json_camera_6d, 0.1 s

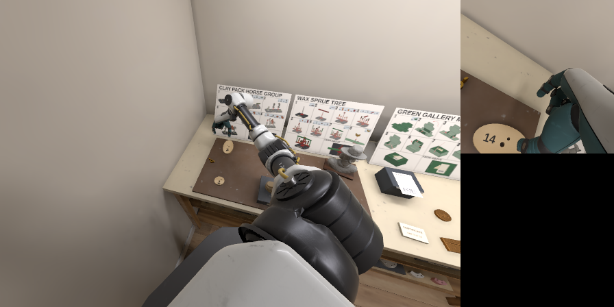R -46 -113 847, -1 69 73, -95 -22 20, 47, tips 15 4 124, 15 89 125, 6 43 74, -10 40 66, -21 39 60. Base. Head -45 50. Camera 694, 0 -64 -77
{"arm": {"position": [-0.046, -0.113, 0.847], "rotation": [-0.297, 0.691, -0.659, -0.955, -0.221, 0.198], "gripper": 0.047, "thumb": [0.015, 0.004, 0.124], "index": [0.015, 0.089, 0.125], "middle": [0.006, 0.043, 0.074], "ring": [-0.010, 0.040, 0.066], "little": [-0.021, 0.039, 0.060]}, "base": [0.000, 0.000, 0.000], "head": [-0.787, 0.871]}

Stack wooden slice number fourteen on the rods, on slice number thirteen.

{"arm": {"position": [-0.016, -0.091, 0.870], "rotation": [-0.196, 0.742, -0.641, -0.981, -0.147, 0.130], "gripper": 0.047, "thumb": [0.015, 0.004, 0.124], "index": [0.016, 0.089, 0.125], "middle": [0.006, 0.043, 0.074], "ring": [-0.010, 0.041, 0.066], "little": [-0.021, 0.039, 0.060]}, "base": [0.000, 0.000, 0.000], "head": [-0.786, 0.872]}
